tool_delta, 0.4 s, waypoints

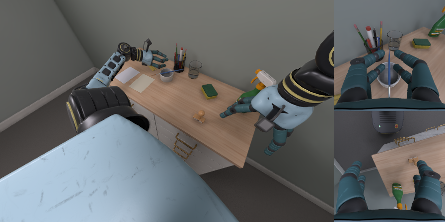R 219 282 129, 0 100 0, -63 0 78, 112, tips 19 -66 131, 19 66 131, -19 66 131, -19 -66 131. L -17 407 613, 89 38 26, 28 -1 -96, 18, tips 19 17 131, 19 -17 131, -19 -17 131, -19 17 131. Camera 544, 0 84 54, 100 0 0

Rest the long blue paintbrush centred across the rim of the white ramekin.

R500500501 L541501484501500500501t500500500i500500500m500500500r500500500
